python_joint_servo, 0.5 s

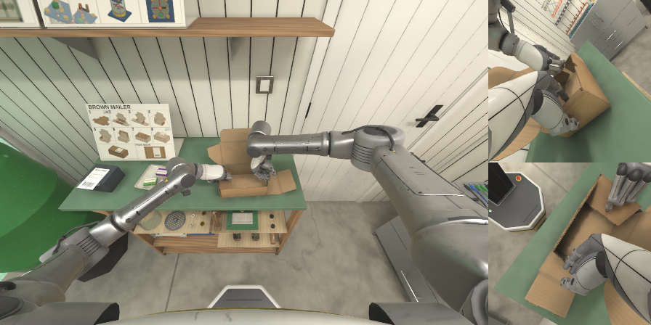R joints 70 32 -83 91 75 -82 -17, 604 -123 84, -1 -69 -72, -3 72 -69, 15, tips 16 35 134, 25 67 136, 7 66 135, -12 66 131. L joints 23 37 -39 107 60 -49 -44, 597 100 47, 34 -17 -93, -11 97 -22, 20, tips 15 -30 134, 16 -80 135, 6 -51 78, -11 -44 67. Torso joints 859. Base. Head 0 48. Camera 132 -1 696, 67 0 -74, 0 -100 0
right.servo_j([1.219, 0.563, -1.454, 1.596, 1.305, -1.430, -0.290])
right.gripper.move(0.015)
right.move_thumb(0.016, 0.035, 0.134)
right.move_index(0.025, 0.067, 0.136)
right.move_middle(0.007, 0.066, 0.135)
right.move_ring(-0.012, 0.066, 0.131)
left.servo_j([0.407, 0.638, -0.680, 1.875, 1.052, -0.849, -0.765])
left.gripper.move(0.020)
left.move_thumb(0.015, -0.030, 0.134)
left.move_index(0.016, -0.080, 0.135)
left.move_middle(0.006, -0.051, 0.078)
left.move_ring(-0.011, -0.044, 0.067)
torso.move(0.859)
base.move(0.000, 0.000, 0.000)
head.move(0.000, 0.837)

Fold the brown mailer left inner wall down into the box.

right.servo_j([1.216, 0.555, -1.459, 1.581, 1.307, -1.431, -0.297])
right.gripper.move(0.020)
right.move_thumb(0.016, 0.035, 0.135)
right.move_index(0.027, 0.077, 0.138)
right.move_ring(-0.012, 0.072, 0.133)
left.servo_j([0.453, 0.656, -0.675, 1.793, 1.265, -0.865, -0.839])
left.gripper.move(0.001)
left.move_thumb(0.016, -0.048, 0.129)
left.move_index(0.018, -0.066, 0.132)
left.move_middle(0.006, -0.049, 0.077)
left.move_ring(-0.011, -0.044, 0.066)
torso.move(0.858)
